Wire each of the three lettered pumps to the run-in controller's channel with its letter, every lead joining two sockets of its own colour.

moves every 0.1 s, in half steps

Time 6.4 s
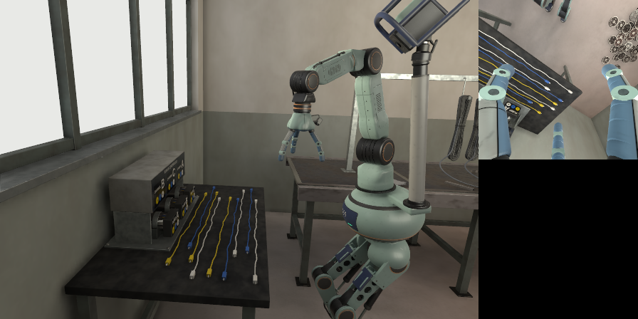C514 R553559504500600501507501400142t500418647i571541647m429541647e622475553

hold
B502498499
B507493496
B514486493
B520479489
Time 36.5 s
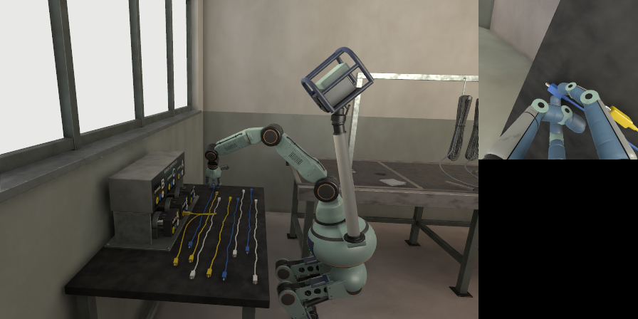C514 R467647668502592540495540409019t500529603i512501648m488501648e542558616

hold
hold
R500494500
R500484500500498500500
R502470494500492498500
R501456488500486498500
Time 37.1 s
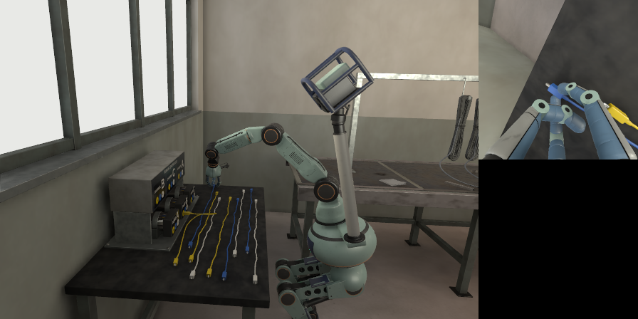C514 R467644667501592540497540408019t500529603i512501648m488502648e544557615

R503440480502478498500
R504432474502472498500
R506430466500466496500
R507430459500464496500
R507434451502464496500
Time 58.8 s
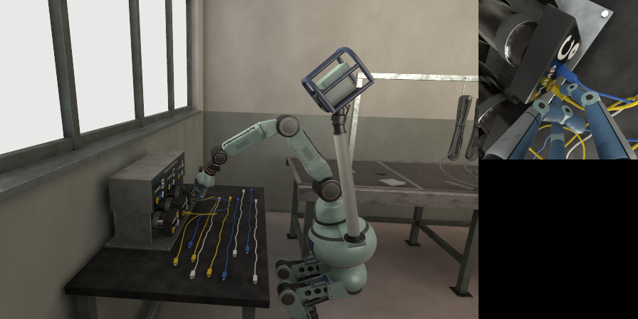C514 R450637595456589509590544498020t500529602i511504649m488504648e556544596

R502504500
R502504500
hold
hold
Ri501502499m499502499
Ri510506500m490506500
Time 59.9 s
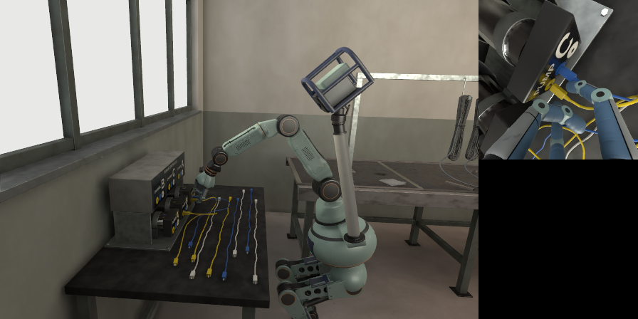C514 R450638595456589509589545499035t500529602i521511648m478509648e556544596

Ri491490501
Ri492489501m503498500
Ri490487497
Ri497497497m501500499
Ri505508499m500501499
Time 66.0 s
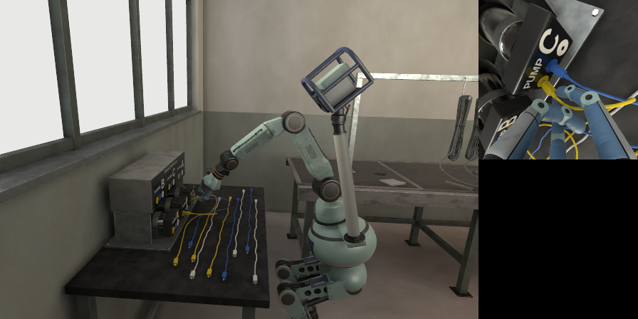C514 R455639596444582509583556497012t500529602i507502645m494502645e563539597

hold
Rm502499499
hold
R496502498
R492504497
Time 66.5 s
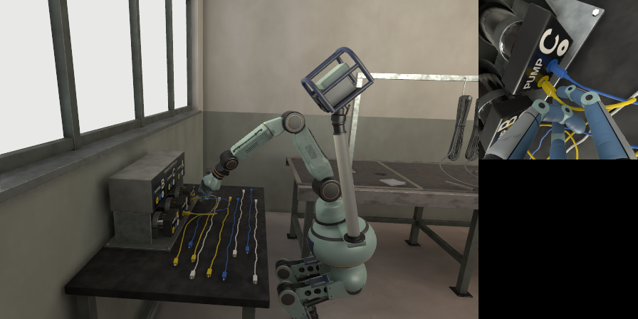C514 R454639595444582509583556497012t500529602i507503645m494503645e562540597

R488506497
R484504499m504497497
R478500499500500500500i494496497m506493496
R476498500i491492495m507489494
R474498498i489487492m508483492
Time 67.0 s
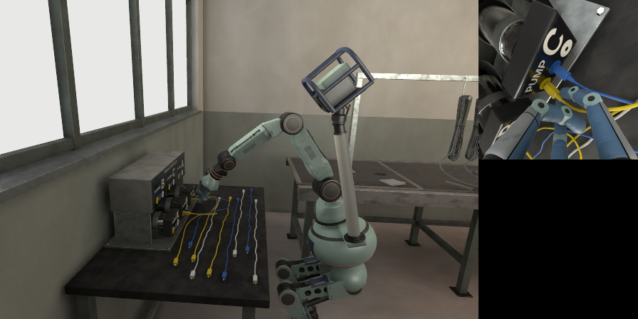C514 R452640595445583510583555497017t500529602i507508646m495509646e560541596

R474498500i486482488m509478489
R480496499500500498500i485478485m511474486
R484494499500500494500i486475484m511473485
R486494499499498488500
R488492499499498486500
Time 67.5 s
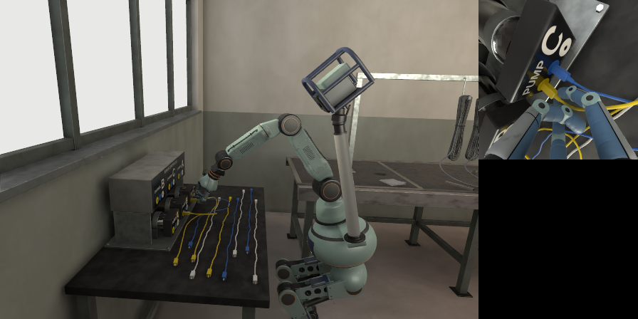C514 R452641595452587510587549497011t500529602i505503644m494503645e557543596

R488490497497500486500
R488488497497500492500
hold
R486488499
hold
hold
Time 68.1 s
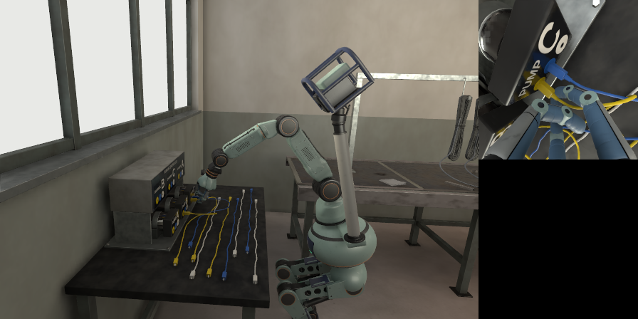C514 R453642595459591509591541497011t500529602i505499644m494499644e555544596

Ri513508502m487508502
Ri511507500m489507500
Ri511505499m489505499
Ri513504499m487503499
Ri507504502m493504502
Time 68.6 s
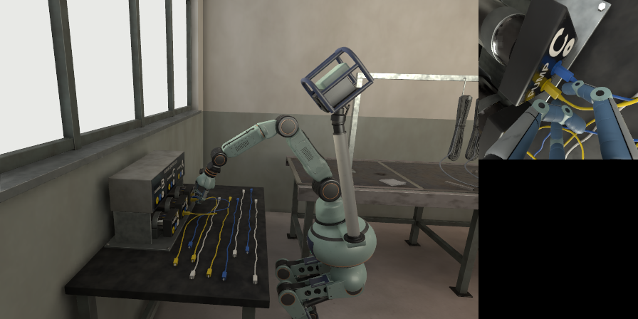C514 R451640595458590508590543497030t500529602i518506643m481506644e555544596

Ri502504504m499503503
Ri495503504
Ri491501502m504500501
Ri492501502
Ri499500500m502500500
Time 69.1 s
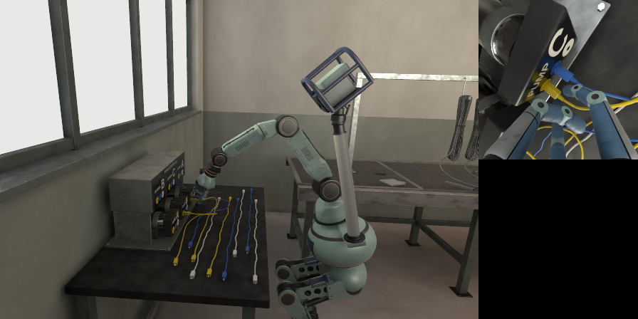C514 R451640595458590508590543497027t500529602i512510648m482509647e555544596

Ri503500500
Ri504500499
hold
R502494500
R506486500i501500500
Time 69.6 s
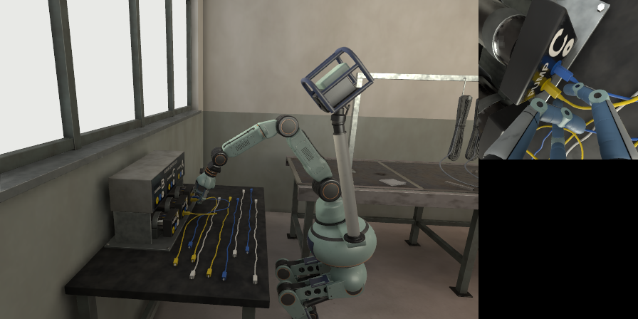C514 R451639595458590508590543497028t500529602i516510647m483509646e556544596

R514476499i501500500m500501500
R518468501500504500500
R522468503500510500500
R526472504500516500500
R529482508498526498500
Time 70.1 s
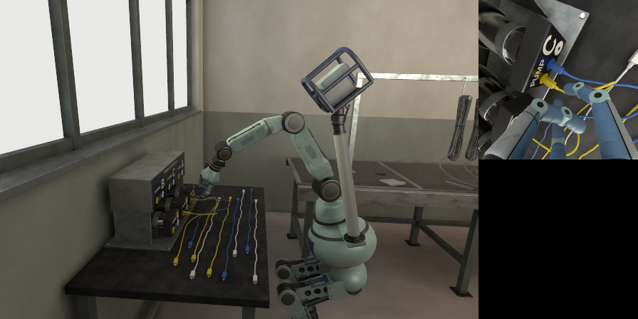C514 R457632596458590512590543488029t500529602i516510647m483510646e562540596

R529492510498532498500
R529498512500534500500
R529498512500536500500
R529498512498536498500
R529500512498536500500
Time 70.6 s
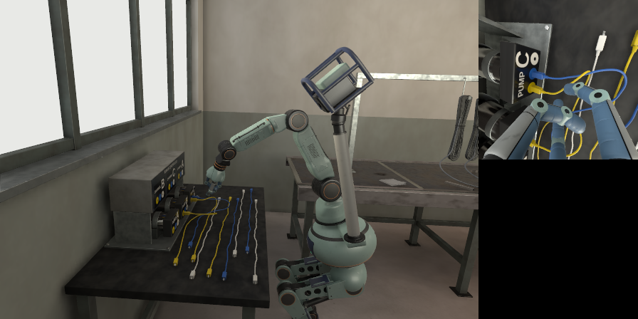C514 R465631599465591523581542459029t500529602i516510647m483510646e566538596

R529500512498536500500
R529498512498538500500
R529498514498538500500
R527500514498536500500
R521500517500536500500
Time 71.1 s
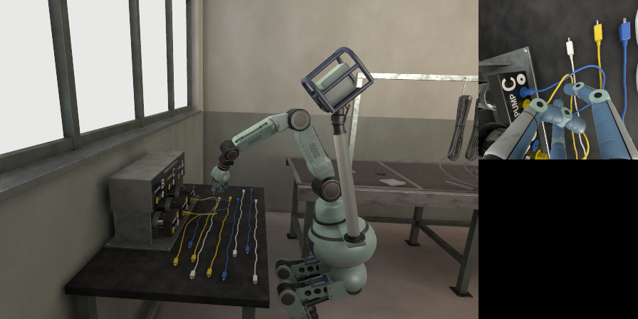C514 R473630603474591533562542434029t500529602i516510647m483510646e568537596

R517502521500536498500
R512506525498536498500
R506506530498536500500
R504506532500538502500
R502508532500536502500
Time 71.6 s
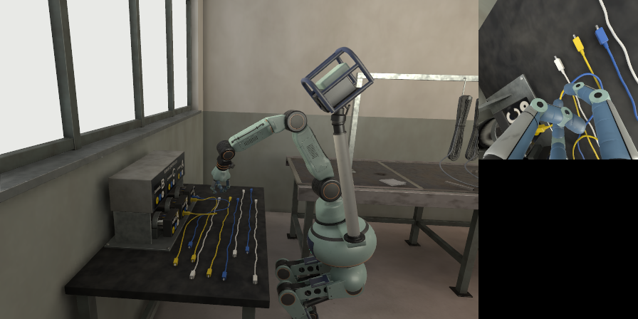C514 R476632611486591539536542416029t500529602i516510647m483510646e564538596

R502508530498536500500
R502510530498536500500
R501516522500536502500
R501518516500536502500
R501522508500532500500
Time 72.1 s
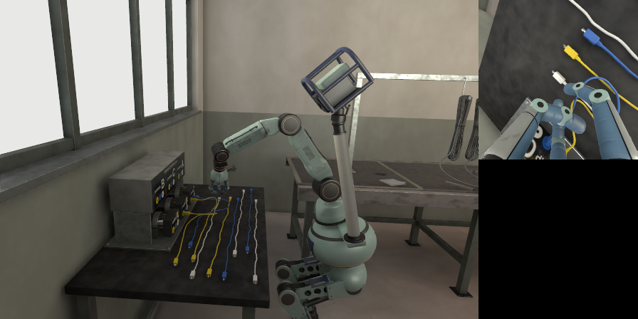C514 R477636617498591541505541409029t500529602i516510647m483510646e558542597

R500520504500526500500
R500516500500518500500
R500510500500512500500
R500506500
hold
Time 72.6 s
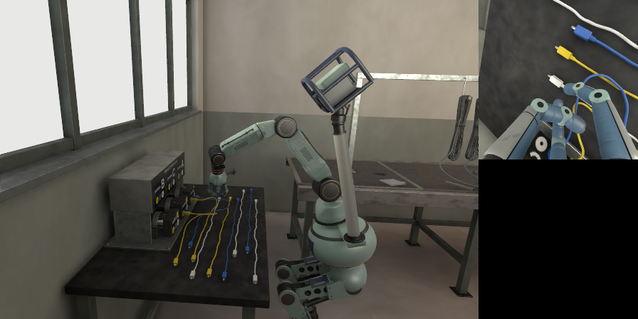C514 R477639617503591541494541409029t500529602i516510647m483510646e554545597

hold
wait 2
R500508506
R501516516
R502524524498500502500
R502528526498498502500
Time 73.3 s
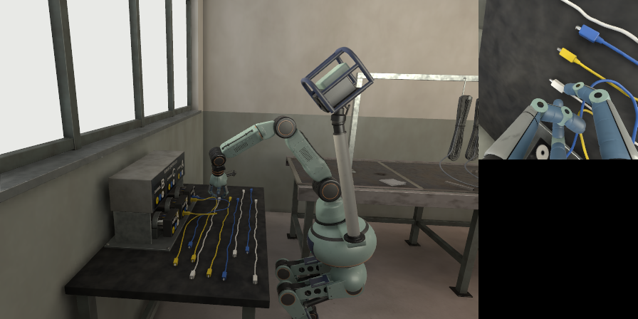C514 R477643621502592540494540409029t500529602i516510647m483510646e554546598

R501526520
R501520510
R500514504
R500508502
R500504502
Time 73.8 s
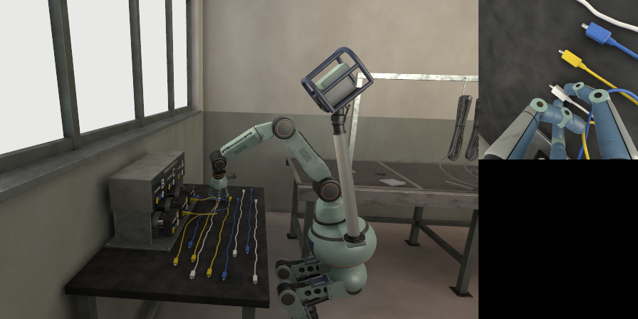C514 R477647623502592540495540409029t500529602i516510647m483510646e552547599

hold
hold
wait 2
Ri487493498m513492498
hold
hold
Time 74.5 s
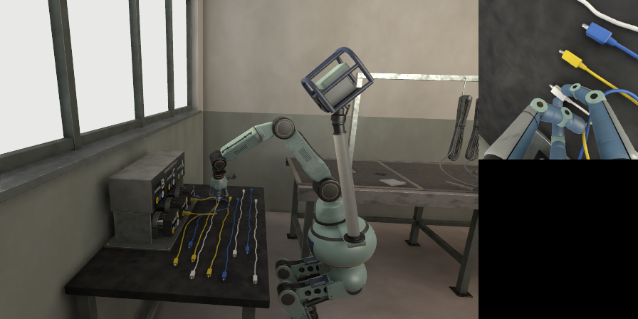C514 R477647623502592540495540409021t500529602i512506647m487505647e552547599

Ri485493494m516493494
Ri482493491m520494491
hold
Ri482497492m519497492
Rm518498492
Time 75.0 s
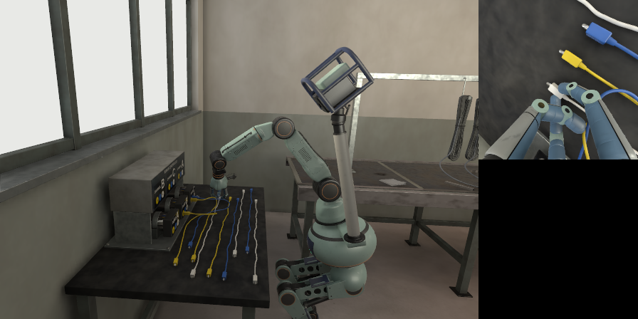C514 R477647623502592540495540409019t500529602i512501648m489501648e552547599

hold
hold
R500494500
R500488498
R500476494500494500500
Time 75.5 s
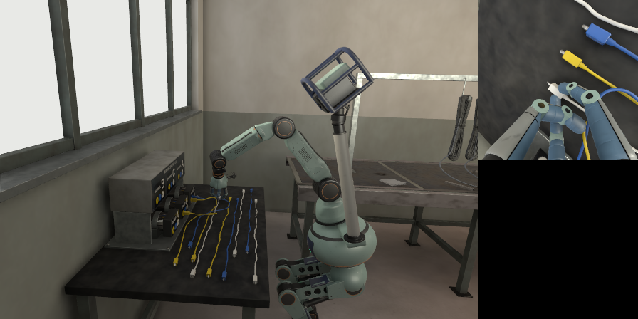C514 R477646623502592540495540409019t500529602i513501648m489501648e553546599

R497464492500488500500
R495452486502480500500
R495444480502472500500
R492444474500468500500
R492444472500466500500
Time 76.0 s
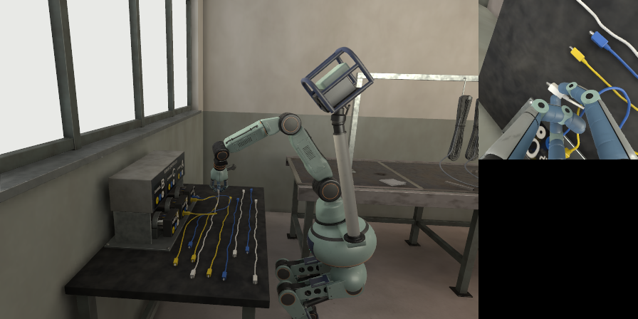C514 R476633619494591540513541410019t500529602i513501648m489501648e560541597

R490446469500466500500
R490448465502464500500
R488450463502464500500
R487450461500464500500
R489460459500466500500
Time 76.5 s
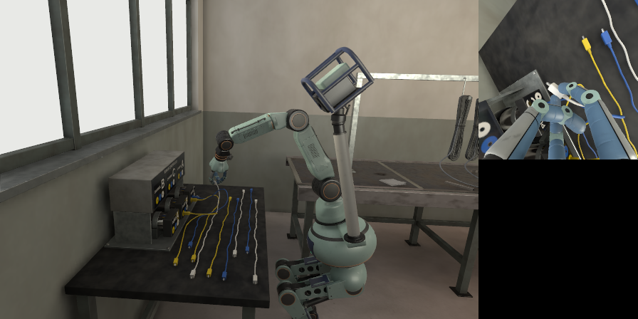C514 R472619609481591537542541419019t500529602i513501648m489501648e567537596

R489470455500466500500
R487484451500466500500
R486494445500464502500
R488506443500464502500
R488514441500464500500
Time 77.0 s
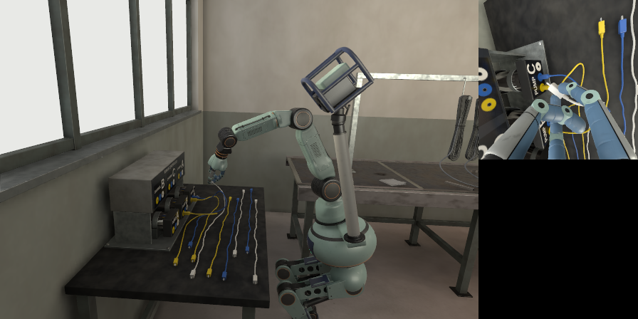C514 R469615595470591529566542438019t500529602i513501648m489501648e570535595

R486522445500466500500
R485528449500466500500
R485534451500464502500
R485540453500464502500
R485542455500466500500
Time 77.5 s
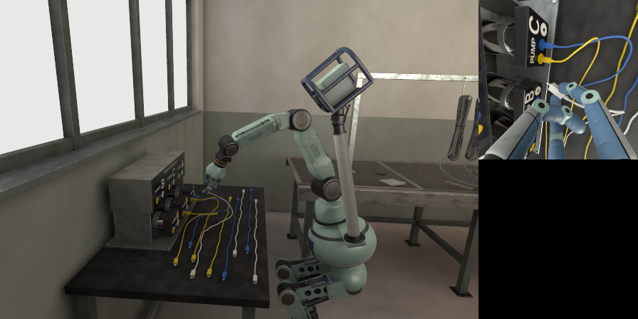C514 R464624581461590518582543463019t500529602i513501648m489501648e567537592

R483540457498466500500
R480542463498466502500
R478542473500466502500
R473538486500472500500
R470530496500478500500
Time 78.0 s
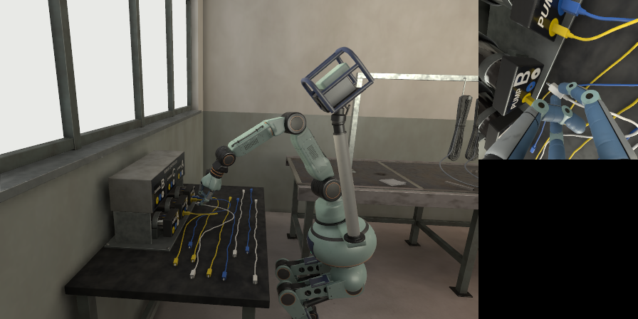C514 R459635572458590506590543489019t500529602i513501648m489501648e561541591

R472520500500486502500
R478512501500492502500
R484506501498496500500
R490502501
hold
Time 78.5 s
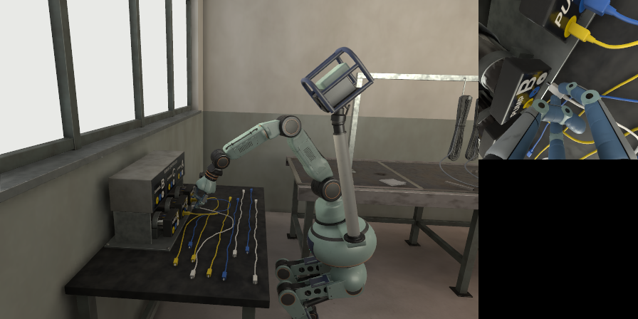C514 R453638572457590502590543495019t500529602i513501648m489501648e556544590

hold
hold
hold
hold
R494500498
R488502499502498498500
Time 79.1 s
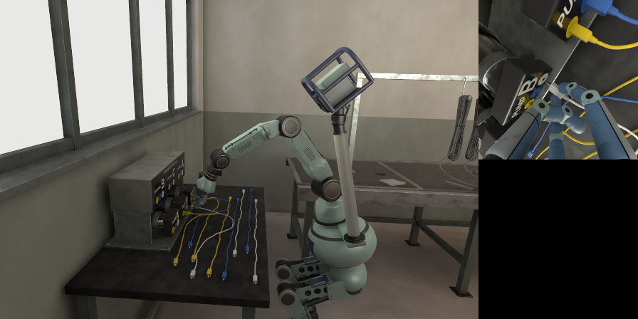C514 R452638572457590502590543495019t500529602i513501648m489501648e556544590

R486502499
R486500501
R486498501
R486498501
R484498501
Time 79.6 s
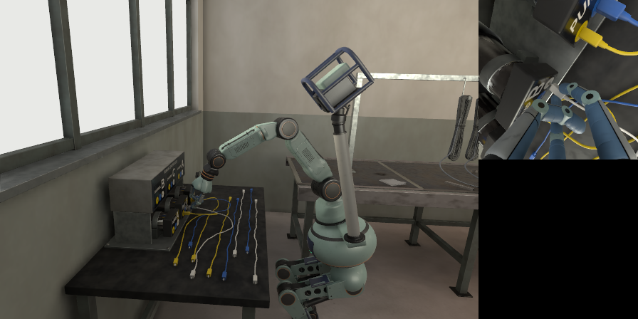C514 R449638572458591502591542496019t500529602i512503649m489503648e553546590

R484500501
hold
hold
R498504500
R502504500
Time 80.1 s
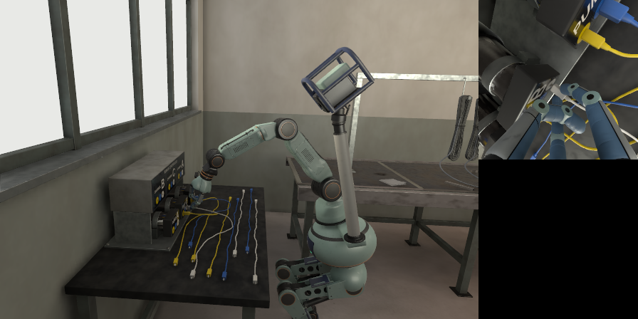C514 R448638572458591502591542496020t500529602i512505649m489504649e552547590

hold
R500502500
hold
hold
R498500500i503502500m498502500
Ri507504500m490506500
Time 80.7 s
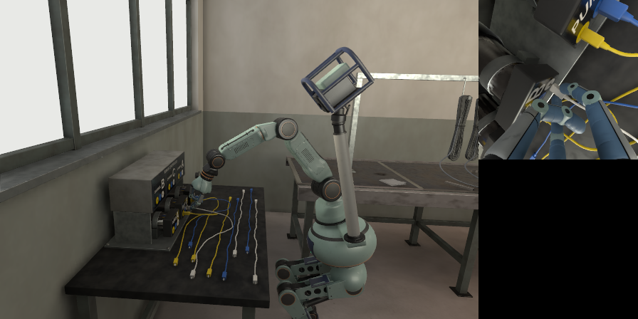C514 R449638572458591502591542496022t500529602i514505649m488504649e553547590

Ri509506500m489506499
Ri508505500m489506499
Ri501502500m498502500
Ri497500499m503500500
Ri496500498m505500499
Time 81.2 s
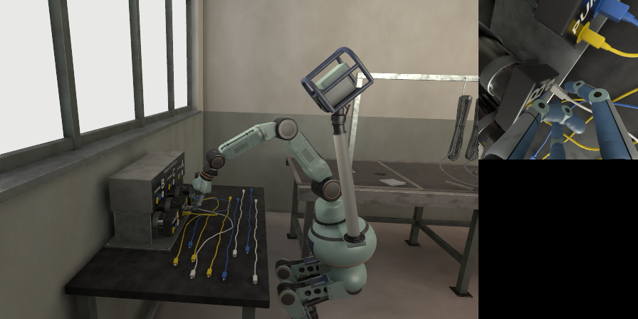C514 R448638572458591502591542496032t500529602i519509648m480509648e553547590

Rm504500499
hold
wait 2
R506502502500500504500
R512504501501502510500
R516506503499502516500
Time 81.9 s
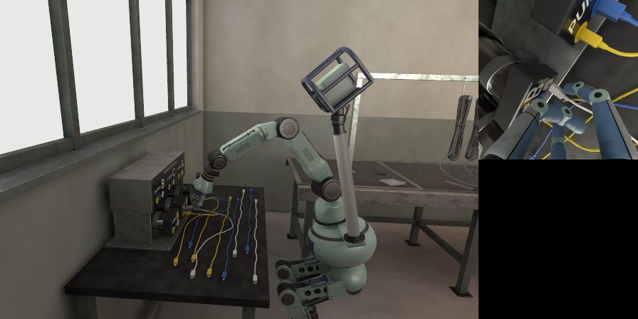C514 R450638572455589503589545496029t500529602i517509647m483510647e554545590

R518508503499502520500
R516508501501502516500
R512508499501502510500
hold
hold
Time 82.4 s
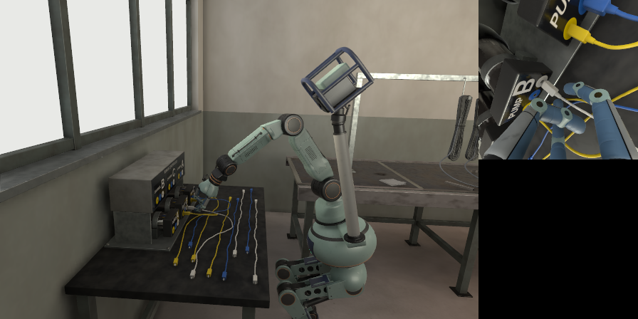C514 R453640572445583503583555495029t500529602i517509647m483510647e559542591

R500500500500500500500
hold
Ri492496500m508495500
Ri487493497m513493497
Rm512493497
hold
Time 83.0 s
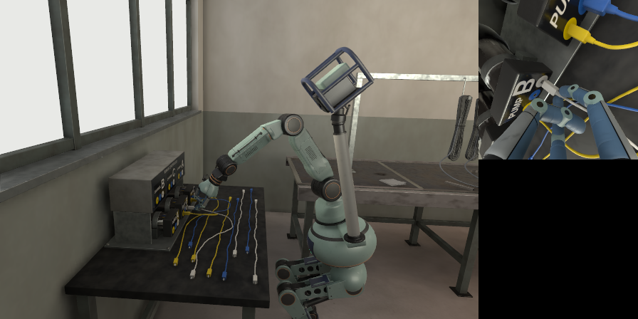C514 R453640572445583503583555495017t500529602i509505646m491505646e559542591

Ri490495496m510495495
Ri485493494m515493493
Ri482493492m519492490
Ri480493490m521492488
Ri477493485m524492484
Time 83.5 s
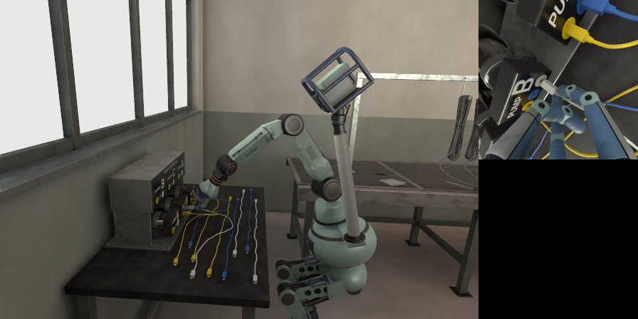C514 R453640572445583504583555495015t500529602i508502647m492503647e559542591

Ri476494484m524493484
hold
hold
hold
R492500499
R488498497i493500496m508500496
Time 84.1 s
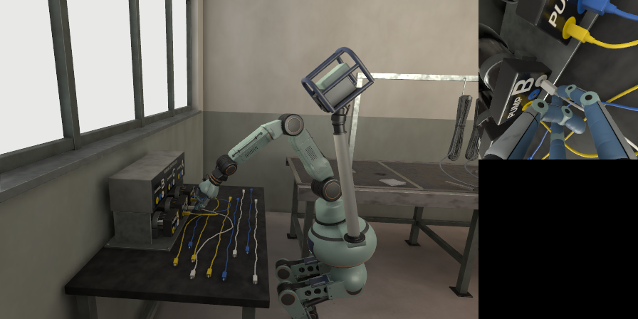C514 R453640572445583504583555495014t500529602i508503646m492503646e559542591

R482498497i490500493m511499493
R478498497i487499491m515498490
R474496500i483494489m518493488
R474494500i480488486m520487485
R476496500i482485488m517484487
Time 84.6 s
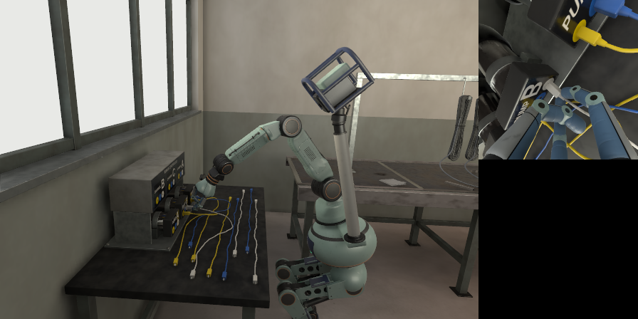C514 R449640572445584504584555495019t500529602i509509645m492509645e557544590

R482500501500500498500
R486500501499500490500
R490500501499500484500
R494500500497500484500
R496500500497500486500
